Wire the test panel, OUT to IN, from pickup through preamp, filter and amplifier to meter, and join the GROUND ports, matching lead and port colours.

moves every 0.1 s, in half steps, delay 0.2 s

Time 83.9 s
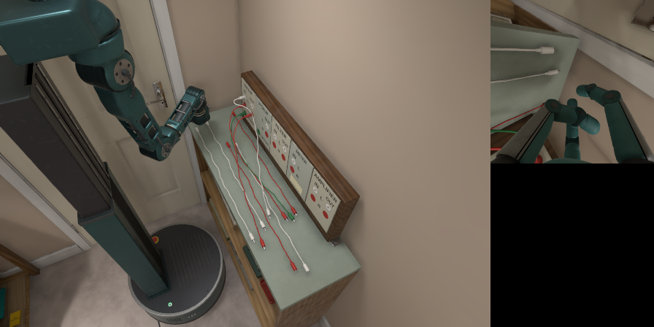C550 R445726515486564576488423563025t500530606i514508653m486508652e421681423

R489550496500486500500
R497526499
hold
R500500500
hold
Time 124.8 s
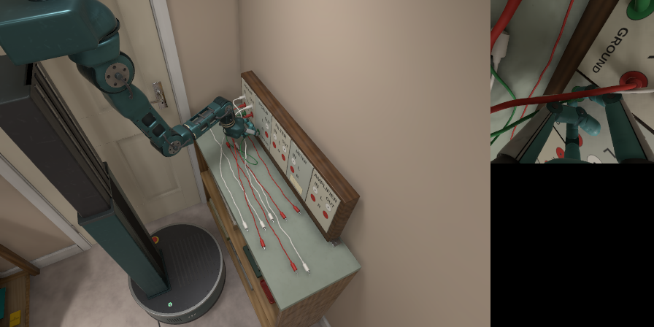C550 R508730488571563531557422525024t500530605i512507648m486508650e431679427

Ri499499504m503498503
Rt500500501i496497503m505497502
Ri497498503
Rm502499500
hold
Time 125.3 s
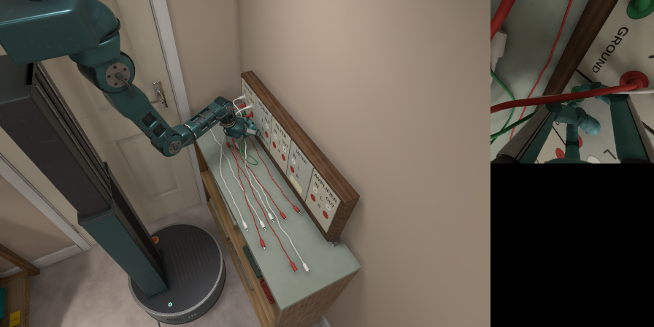C550 R508731488571563531557422525033t500530606i519511651m481511652e431679427

hold
R487500495
R475502489499498503500
R469504485
R474504486499498503500
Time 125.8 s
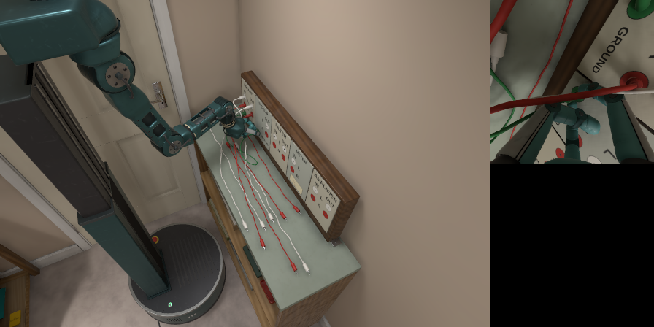C550 R507731487571563531557422525030t500530607i518510653m482510652e429679426

R482504490499500503500
hold
hold
hold
Ri491495500m509495500
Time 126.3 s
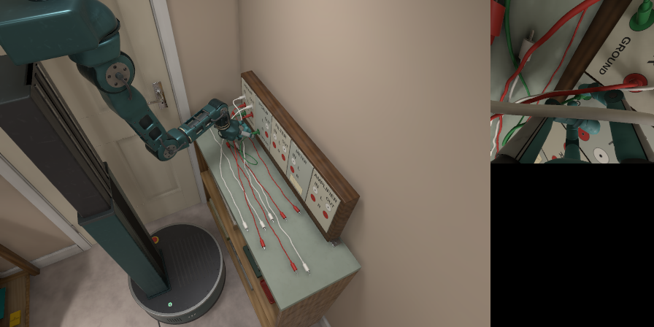C550 R502732485570564532559424526030t500530607i518510653m482510652e427680423

Ri487492497m512493498
Rm512493498
Ri493496497m508496498
Ri490494496m512493495
Ri486492493m516491492
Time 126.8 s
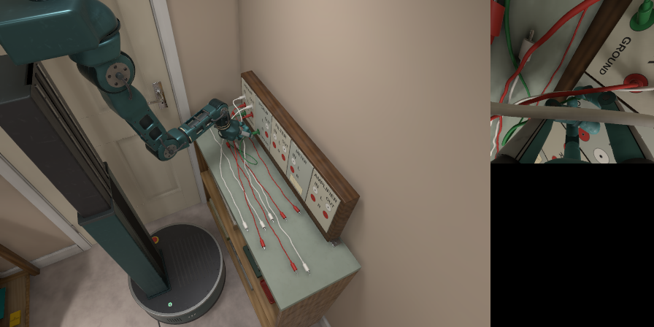C550 R502732485570565531559424526018t500530607i509505652m490506653e427680424

Rt500500499i482490490m518489489
Ri480489486m520489486
hold
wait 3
R505498502
R511496506
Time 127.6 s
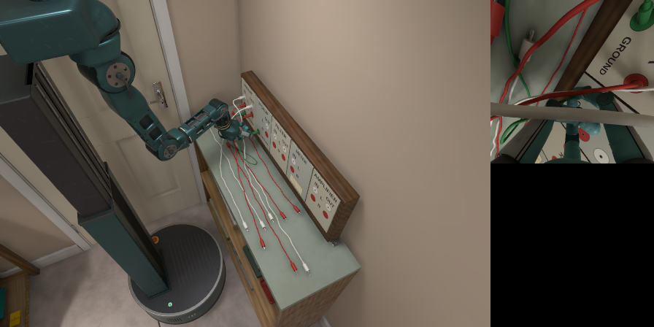C550 R502732485570565531559424526016t500530606i508505653m492505653e427680424

R517496508
R522494510
R527496512i495497497m506497497
R531496515t500499499i492495495m509495494
R529496515i488493493m512493492
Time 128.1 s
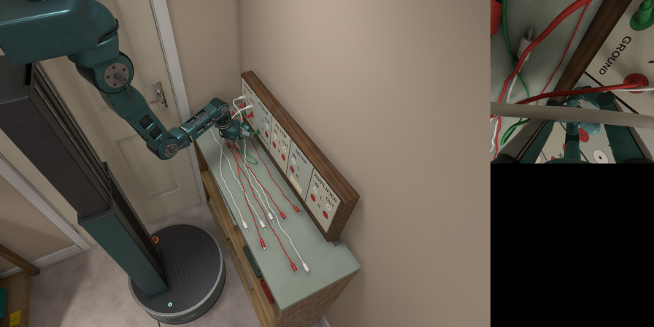C550 R503731485569565531559424527015t500530606i508505652m492505652e428680425

Ri485491490m516491489
R515494509t500500501i483490490m518490489
R509496505
R503496503
R500496500
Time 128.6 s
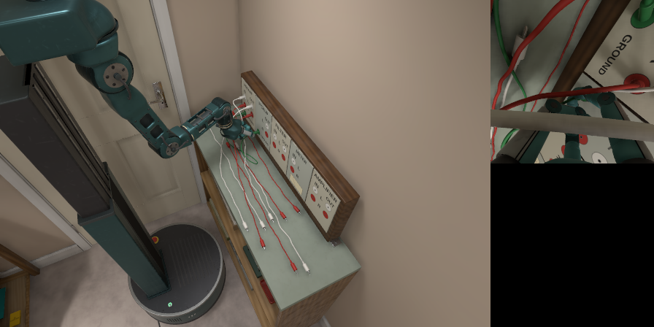C550 R504732486569566531560424527015t500529605i508505651m492505651e429679426

R500498500
hold
hold
Rt500500499i506503500m494504500
Ri510506499m490506499
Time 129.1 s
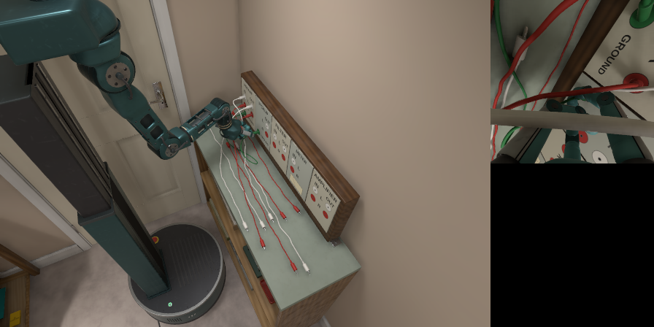C550 R504731486569565531559424527015t500529606i508505652m492505652e428680425

hold
Rt500500501i508505500m493504500
Ri500500501m500500501
Ri497498501m503498501
Rm504498501
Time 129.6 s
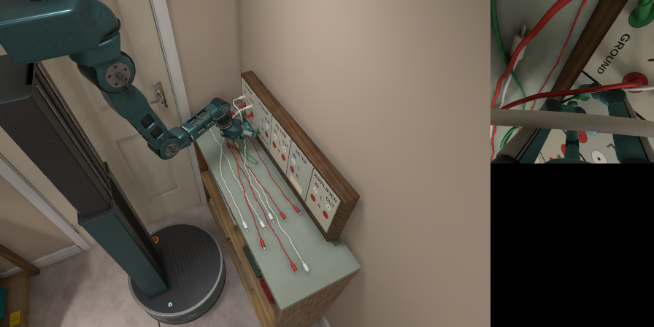C550 R504731486570564531559424526030t500529606i518510651m482510651e428680425

hold
R500500500
hold
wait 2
R489484496
R481470487500502500500
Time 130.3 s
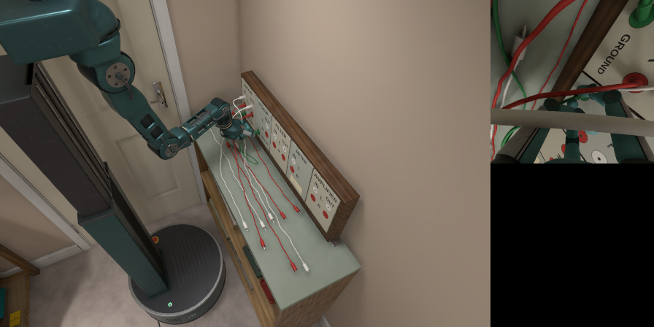C550 R504731486570565531559424526024t500529606i514508652m486508652e428680425

R477462464500510500500
R483468438500522500500
R503486409500536500500
R523504391500548500500
R541516383499554498500
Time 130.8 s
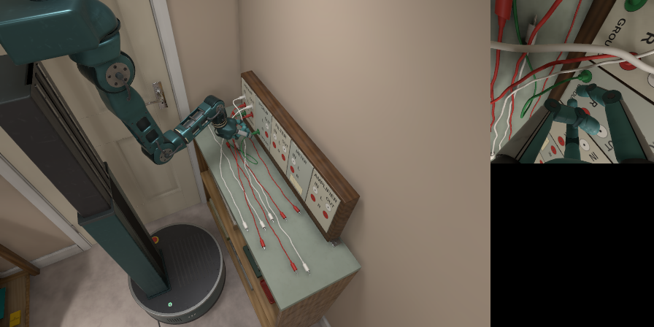C550 R500724473573565521562424518024t500529606i514508652m486508652e423681418

R549518386499556498500
R552520387498554501500
R553518388498554501500
R552520387500556500500
R552518387499556498500
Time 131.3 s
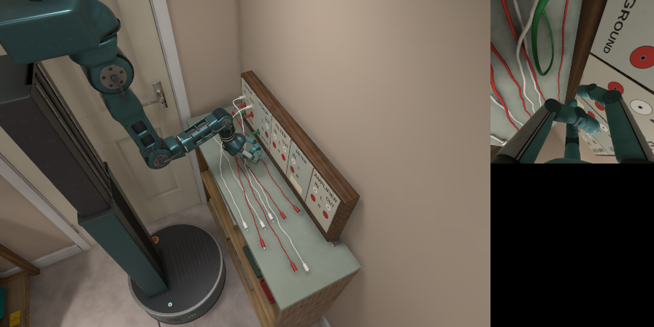C550 R513729443575565485564424487024t500529606i514508652m486508652e424681416

R551518385499554498500
R551518385500554500500
R549518386500554500500
R548518388498554501500
R543524400498548501500
